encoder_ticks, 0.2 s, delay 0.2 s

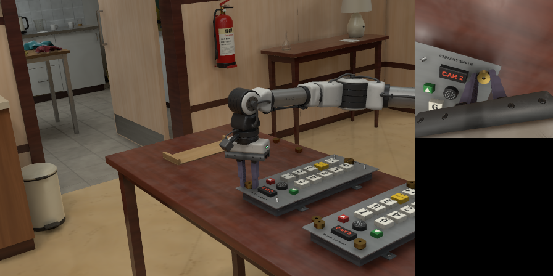R joints 46 94 -85 61 -89 97 151, 869 -170 49, -1 1 -100, 70 -71 -1, 24. Torso joints 572. Base. Camera 1336 1007 585, -28 -91 -30, -95 32 -8
2566,3115,1086,2737,1036,3150,3765,24,572,0,0,2048

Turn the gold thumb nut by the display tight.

2567,3115,1086,2738,1036,3151,3768,39,572,0,0,2048
